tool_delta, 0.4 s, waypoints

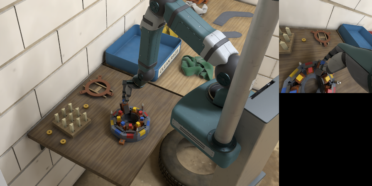R -18 1095 1113, -21 94 -28, -28 22 93, 4, tips 16 33 124, 17 59 126, 6 45 63. Base. Camera 1214, 3 68 73, 100 -5 0

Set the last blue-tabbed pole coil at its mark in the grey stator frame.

R497498502498502500496t501514495i502485495m500500500 B500500500
